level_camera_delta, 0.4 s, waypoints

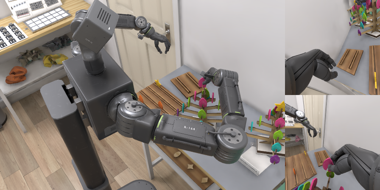R 160 878 975, -47 84 28, 36 -11 93, 0, tips 11 33 103, 17 46 105, 3 45 104, -10 61 102, -23 63 92. L -10 958 1341, 9 98 -19, -99 11 10, 14, tips 10 -28 104, 17 -55 106, 3 -54 106, -11 -61 102, -23 -63 92. Base. Camera 1139, -9 69 72, 99 13 0

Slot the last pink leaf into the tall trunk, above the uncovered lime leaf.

R510516492500500500499t501506498i500497499m500497499l500500500 L501500500500500501500t500502500m500499500r500500500l500500500 B500499500
